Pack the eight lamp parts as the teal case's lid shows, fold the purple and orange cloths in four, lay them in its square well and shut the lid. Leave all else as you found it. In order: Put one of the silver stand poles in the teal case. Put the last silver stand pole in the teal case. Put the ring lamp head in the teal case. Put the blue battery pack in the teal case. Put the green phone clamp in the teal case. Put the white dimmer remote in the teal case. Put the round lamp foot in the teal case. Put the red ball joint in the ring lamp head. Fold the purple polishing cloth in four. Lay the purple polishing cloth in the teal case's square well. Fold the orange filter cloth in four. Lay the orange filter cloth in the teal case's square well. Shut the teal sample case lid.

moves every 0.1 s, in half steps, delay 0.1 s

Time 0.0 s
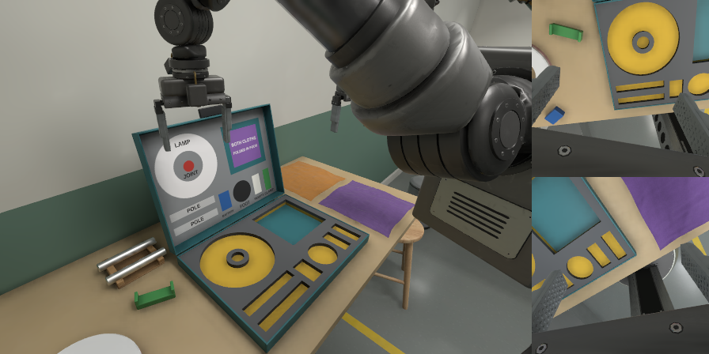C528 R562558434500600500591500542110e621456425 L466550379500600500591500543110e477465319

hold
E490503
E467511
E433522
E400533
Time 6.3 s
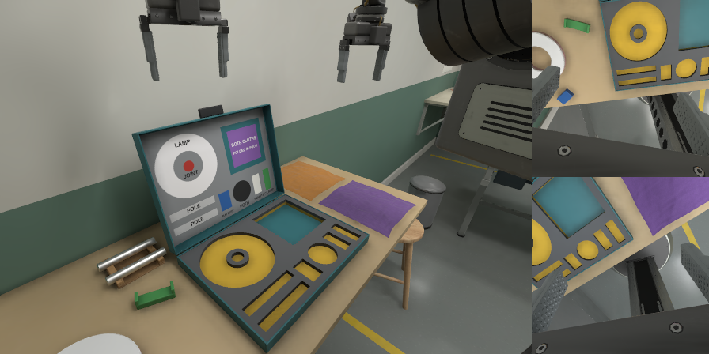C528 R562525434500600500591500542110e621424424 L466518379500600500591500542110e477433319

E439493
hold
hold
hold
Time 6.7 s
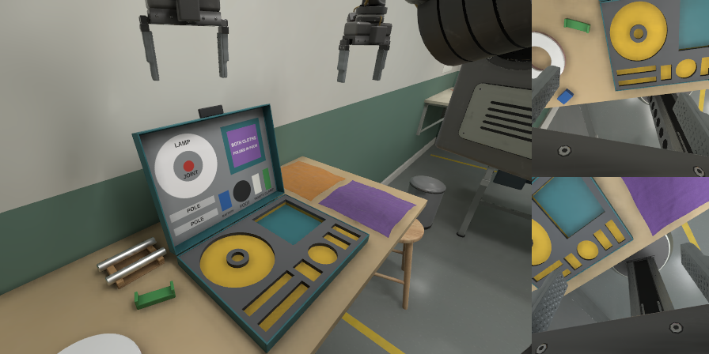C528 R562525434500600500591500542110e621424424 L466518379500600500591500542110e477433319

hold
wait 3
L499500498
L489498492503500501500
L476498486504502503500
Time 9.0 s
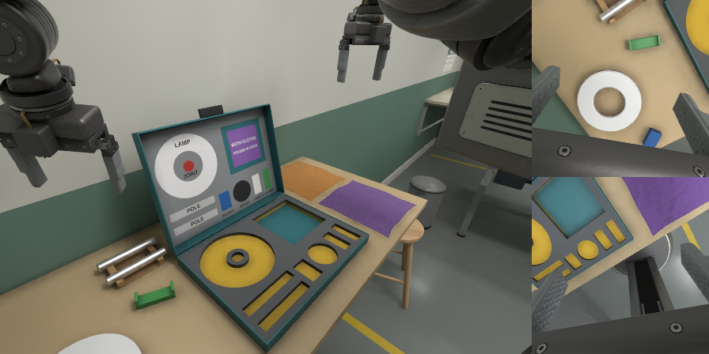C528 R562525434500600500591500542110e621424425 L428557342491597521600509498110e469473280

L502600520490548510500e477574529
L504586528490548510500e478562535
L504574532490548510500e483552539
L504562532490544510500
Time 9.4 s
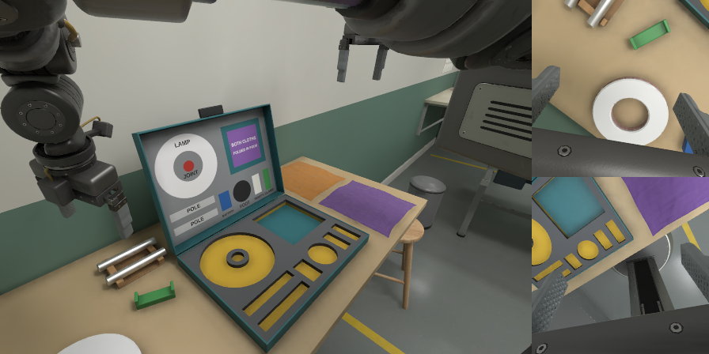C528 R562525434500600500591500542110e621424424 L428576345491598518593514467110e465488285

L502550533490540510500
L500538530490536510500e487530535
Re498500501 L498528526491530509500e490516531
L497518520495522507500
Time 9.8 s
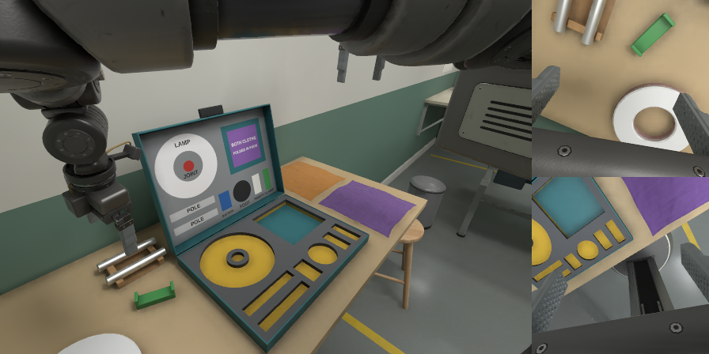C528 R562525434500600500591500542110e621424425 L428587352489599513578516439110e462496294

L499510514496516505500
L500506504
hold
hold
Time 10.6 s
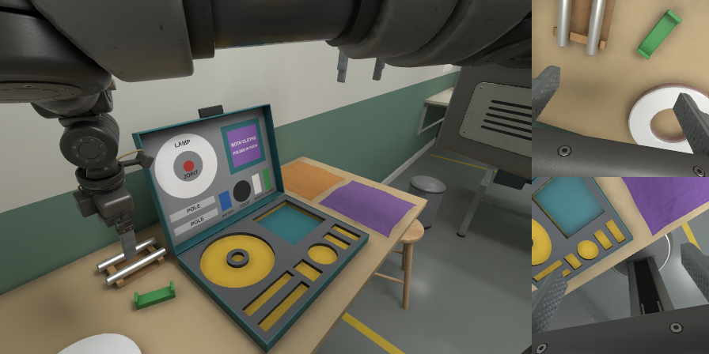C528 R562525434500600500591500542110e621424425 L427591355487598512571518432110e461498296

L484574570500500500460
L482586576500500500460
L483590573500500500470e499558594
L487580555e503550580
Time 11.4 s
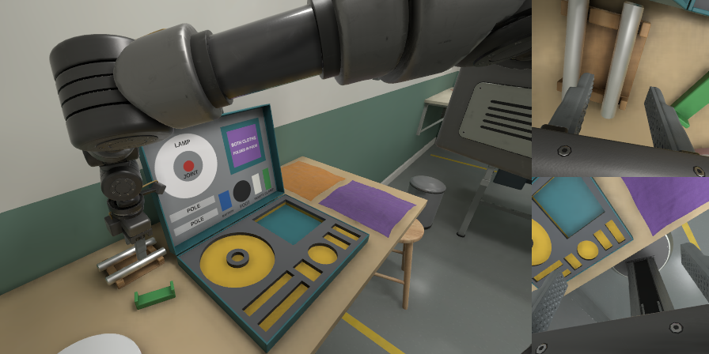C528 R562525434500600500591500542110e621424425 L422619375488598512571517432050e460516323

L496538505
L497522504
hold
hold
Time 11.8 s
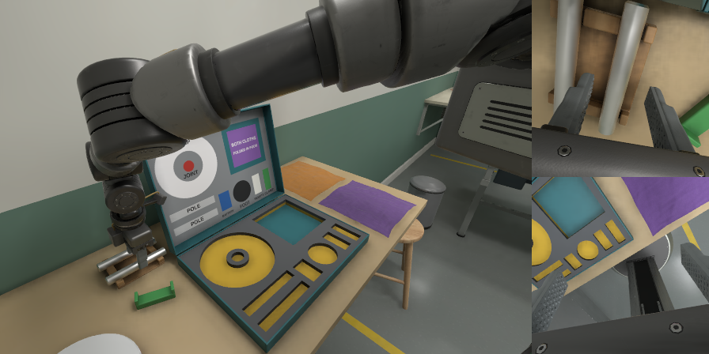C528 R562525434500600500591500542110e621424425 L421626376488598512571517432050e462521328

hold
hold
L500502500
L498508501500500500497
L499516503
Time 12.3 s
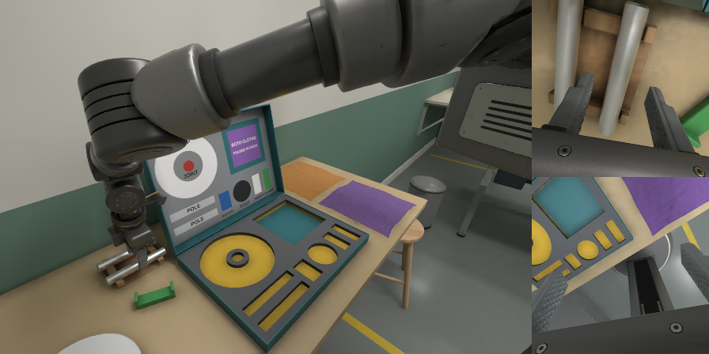C528 R562525434500600500591500542110e621424425 L421626376487598512571518432050e462521328

L497522504500500500497
L497526504
L495528503
L496522502
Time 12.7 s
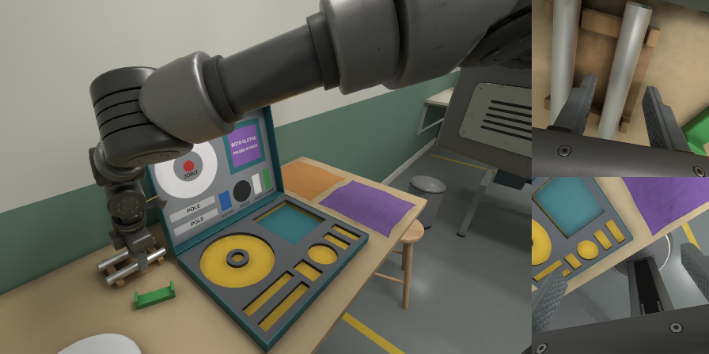C528 R562525434500600500591500542110e621424425 L421630376488598512571517432045e463524331

L498516501
hold
hold
hold
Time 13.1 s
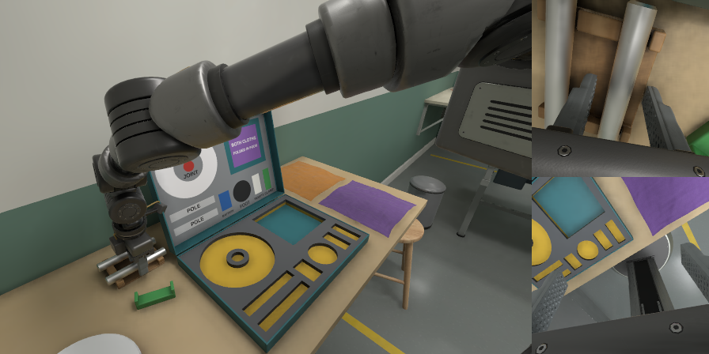C528 R562525434500600500591500542110e621424425 L420633376488598512571517432045e465527334

L500500500501500502494
hold
L500500500500500500494
L501498502500500500494
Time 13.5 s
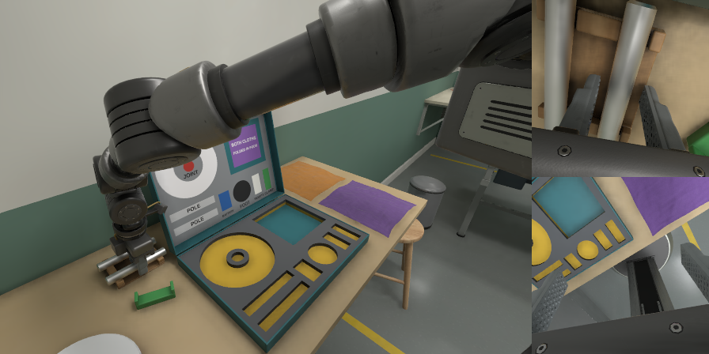C528 R562525434500600500591500542110e621424425 L420633376487598513571518432039e465527333

hold
L501498502500500500494
hold
L500500500500500500494
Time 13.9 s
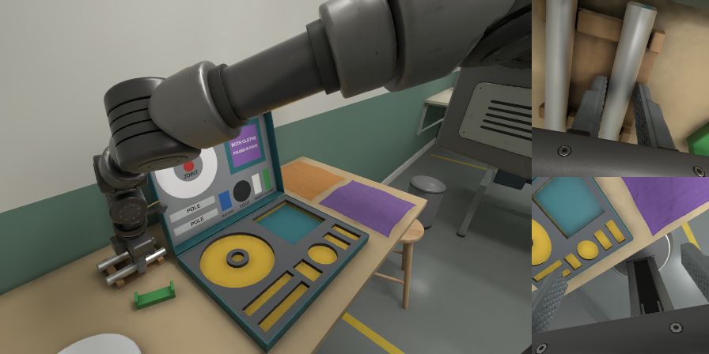C528 R562525434500600500591500542110e621424425 L420633377487598512571518432027e465527334

hold
L500500500500500500494
hold
L500500500500500500494
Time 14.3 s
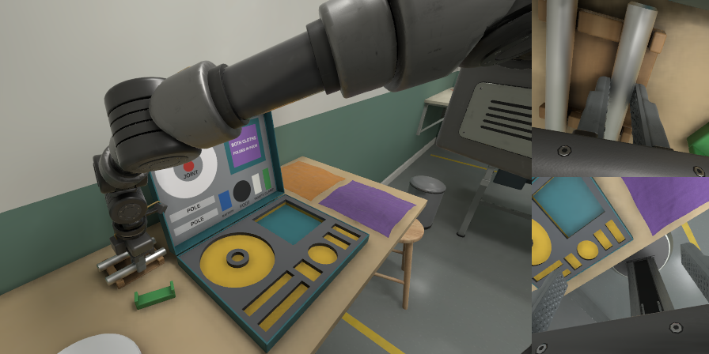C528 R562525434500600500591500542110e621424425 L420633377487598512571518432021e465527334

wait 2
L501488497
L502474495
L504456491
L507442487
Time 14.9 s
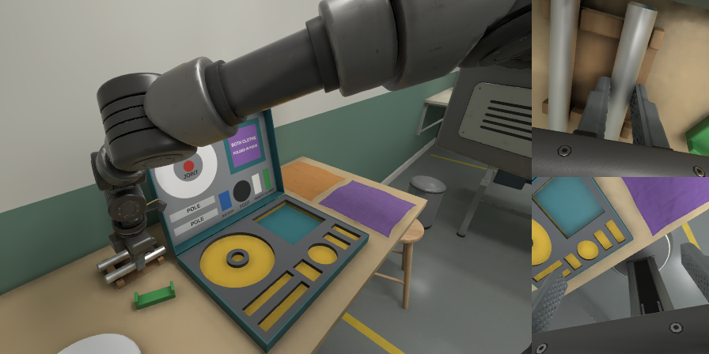C528 R562525434500600500591500542110e621424425 L420630376487598512571518432021e464526332

L516436480499500498500
L528436471
L548440455495500496500
L570446441493500492500
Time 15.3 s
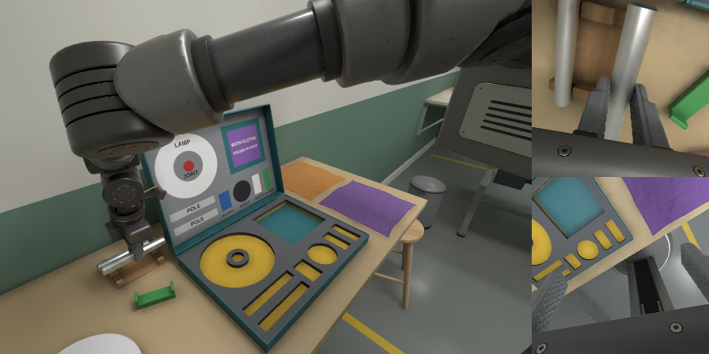C528 R562525434500600500591500542110e621424425 L424619372487598512571517432021e461517322

L588456431492500489500
L596464434492500489500
L606476449492500490500
L615488464493500492500
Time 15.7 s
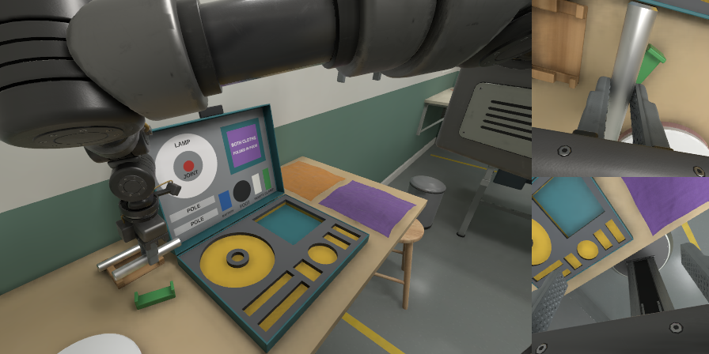C528 R562525434500600500591500542110e621424425 L440610360493599507572510431021e460509308

L620498478493500492500
L620502482494500494500
L621502484494500494500e499500503
L618500483494500494500
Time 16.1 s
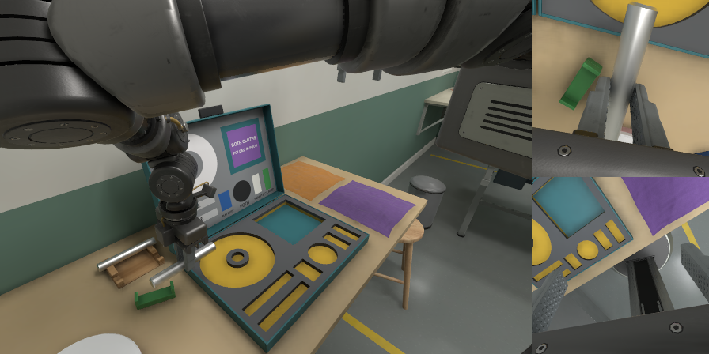C528 R562525434500600500591500542110e621424425 L462610356496600503572505431021e461507302

L600500486494500494500
L574500489
L540500494
hold
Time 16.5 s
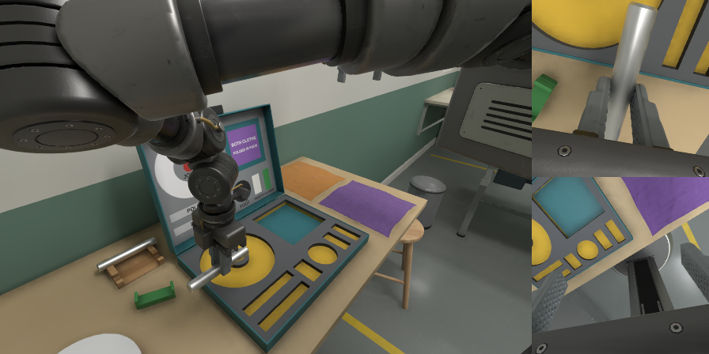C528 R562525434500600500591500542110e621424425 L479610353499600500572501431021e460508304

hold
hold
L513504499
L530508497
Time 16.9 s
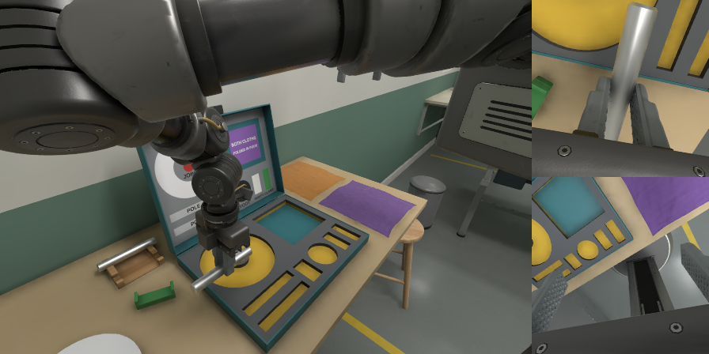C528 R562525434500600500591500542110e621424425 L480610353499600500572501431021e460508304

L559518491
L580524488
L600530486
L609532486
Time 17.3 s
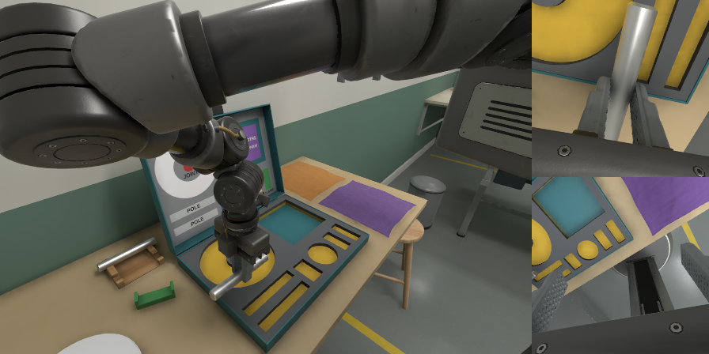C528 R562525434500600500591500542110e621424425 L491613351499600500572501431021e461512306

L608536484499500498500
L595538487
L568538490
L537536496
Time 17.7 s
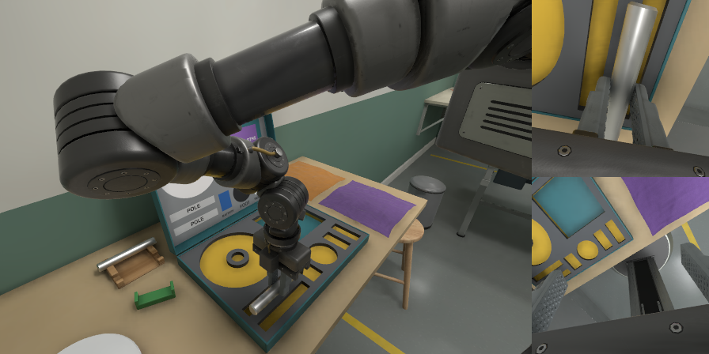C528 R562525434500600500591500542110e621424425 L510620349500600500572500431021e463524314

L512534498
L504532498
L500526500
L500518500
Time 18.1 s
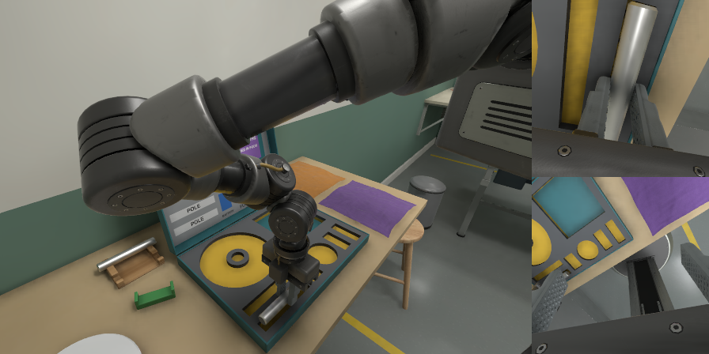C528 R562525434500600500591500542110e621424425 L513627348500600500572500431021e466530316

hold
hold
hold
L501500497
hold
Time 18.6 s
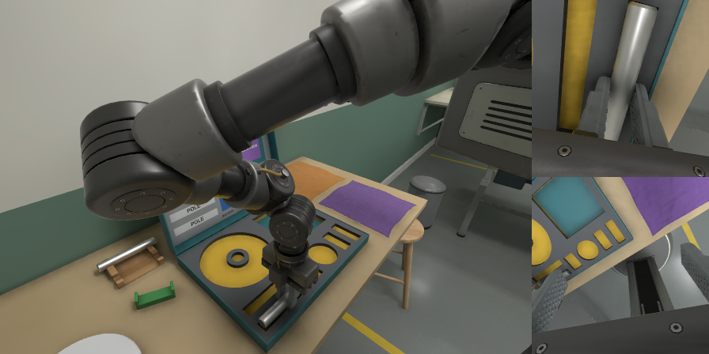C528 R562525434500600500591500542110e621424425 L513628348500600500572500431021e466531316

L499504498
L500506500
L500508500
L500508500
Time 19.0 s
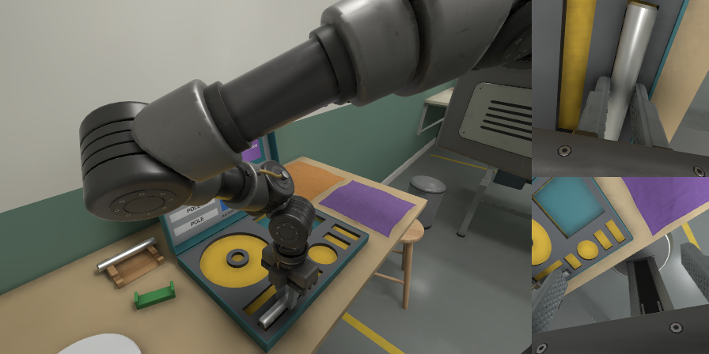C528 R562525434500600500591500542110e621424425 L513629348500600500573500431021e466531315

L500506500
hold
hold
L500502500500500500511
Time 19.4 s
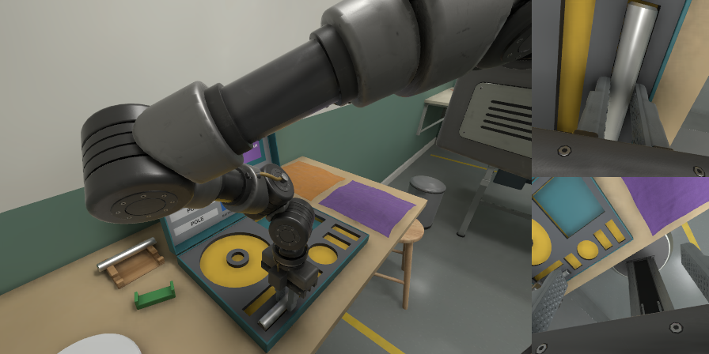C528 R562525434500600500591500542110e621424425 L513630348500600500573500431021e466532315

hold
hold
hold
hold
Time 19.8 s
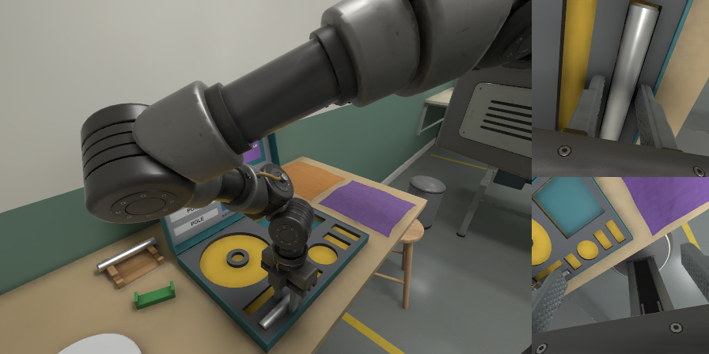C528 R562525434500600500591500542110e621424425 L513630348500600500573500431032e466531315

hold
L502502499
hold
L502500499
L500492500
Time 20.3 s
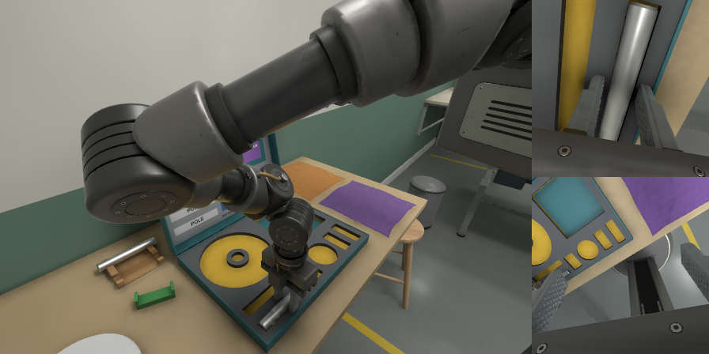C528 R562525434500600500591500542110e621424425 L513630348500600500573500431032e466531315

L499478498500500500505
L496454500e487472505
L487440501500500500509e483460502
L462432505501500502500
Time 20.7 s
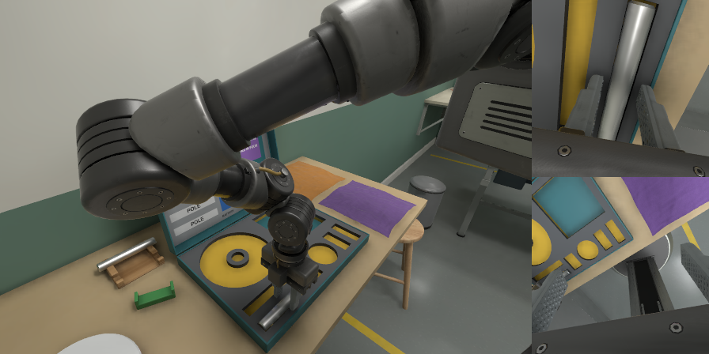C528 R562525434500600500591500542110e621424425 L513626348500600500573500431037e465529315

L434440509502500504500
L406458513505500504500
L390476515506500506500
L382484517506500506500
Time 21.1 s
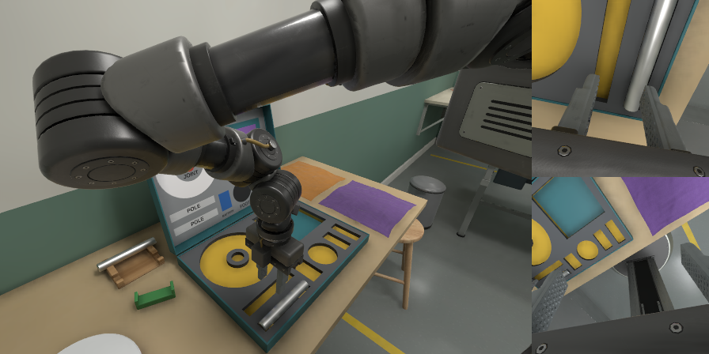C528 R562525434500600500591500542110e621424425 L502615349498600502572502431041e462518310

L380484518506500506503
L382484517506500506500
L382484517506500506500
L382486517507500508500
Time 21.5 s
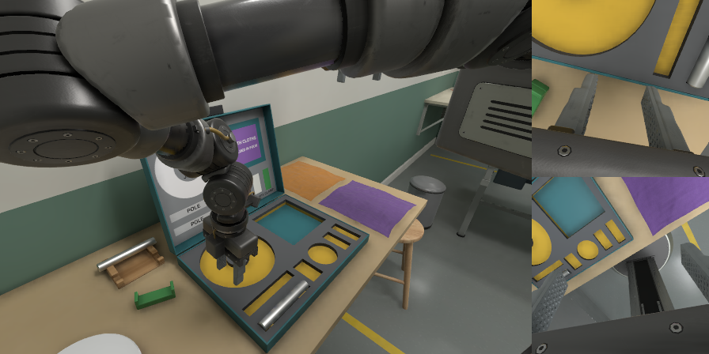C528 R562525434500600500591500542110e621424425 L480612352495600505572507431044e461509302

L382486517507500508500
L382486517506500506500
L384486521506500506500
L385492531507500508500
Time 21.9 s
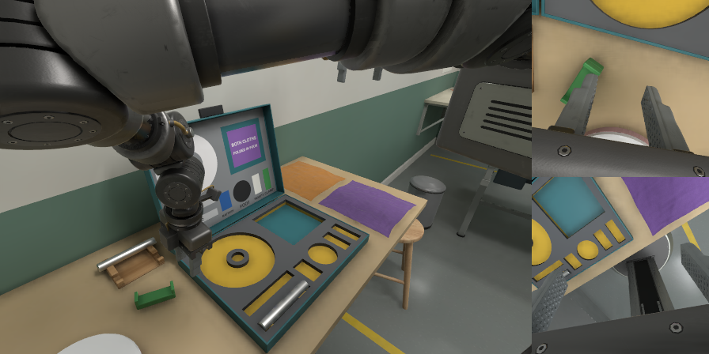C528 R562525434500600500591500542110e621424425 L457610355491599509572513432044e461505299

L389498543509500509500
L396508555510500510500
L401514566511500512500e495528553
L407520576512500514500e496534564
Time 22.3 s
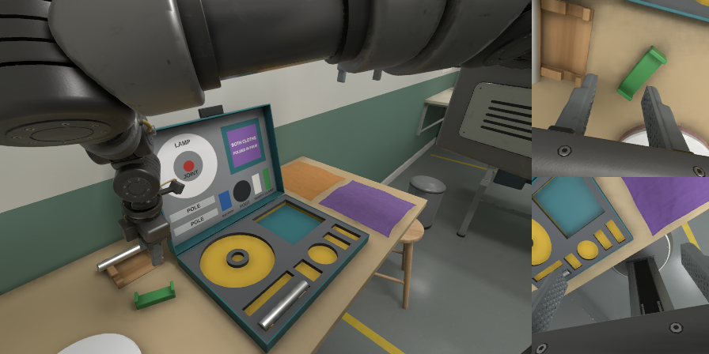C528 R562525434500600500591500542110e621424425 L436609363486598514571520432044e460507304

L412524580513500516500e496534573
L422534575510500515500e504542573
L435542565508500511500
L456550545
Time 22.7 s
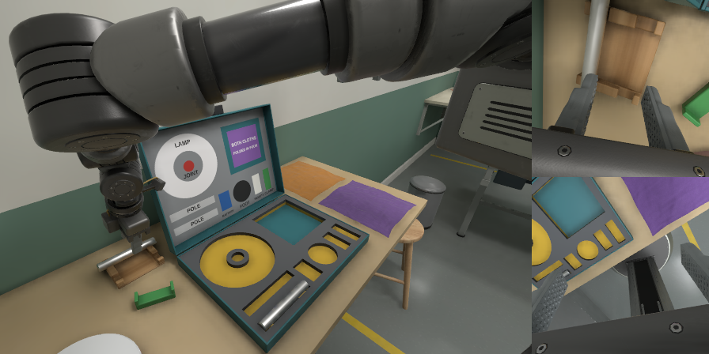C528 R562525434500600500591500542110e621424425 L419614377478595522569531434044e460514317

L472554529
L483554519
L490548515
L494536510501500502500
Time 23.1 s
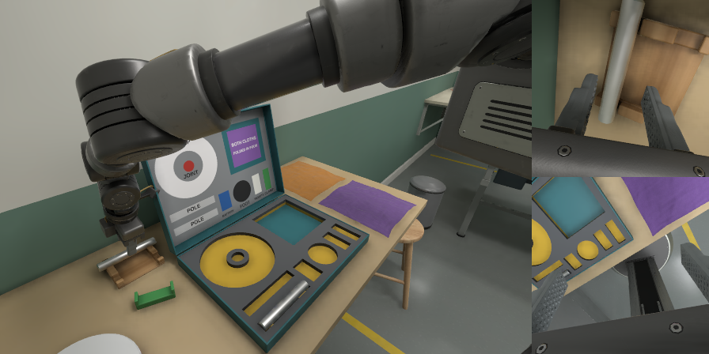C528 R562525434500600500591500542110e621424425 L411624384476594524568534435044e463524331

L497522506
hold
hold
hold
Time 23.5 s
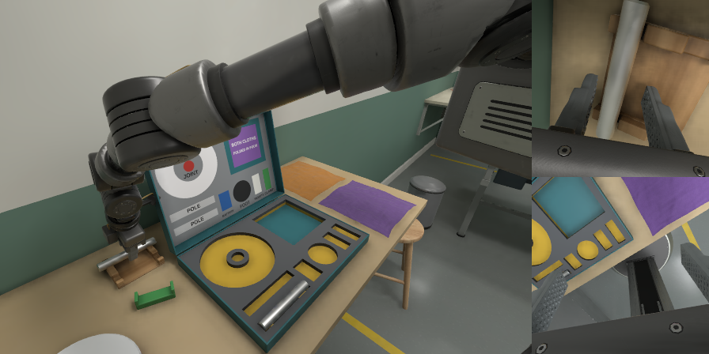C528 R562525434500600500591500542110e621424425 L410628385476594524568534435044e465527334

hold
L498504501
L497510504
L495518507500498500500
L493524508
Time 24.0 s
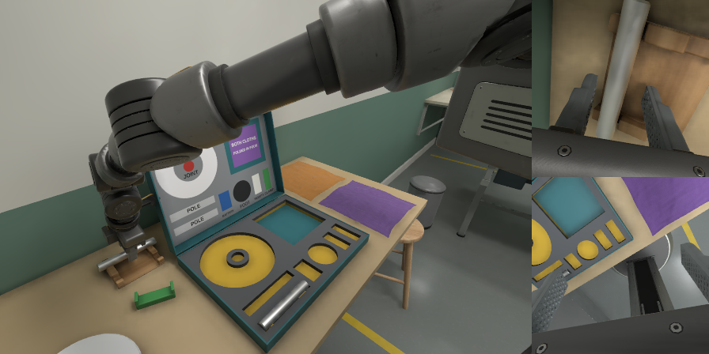C528 R562525434500600500591500542110e621424425 L410629385476594524568534435044e465527335

L493522508
L495516507
hold
hold
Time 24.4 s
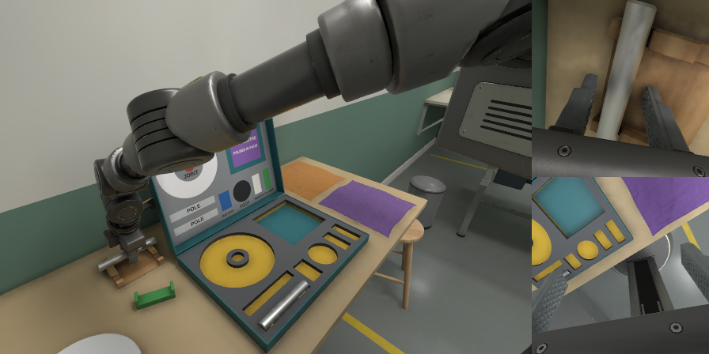C528 R562525434500600500591500542110e621424425 L409633387475594524568534436044e468531341

hold
L500500500498500501494
hold
L500500500500500500494
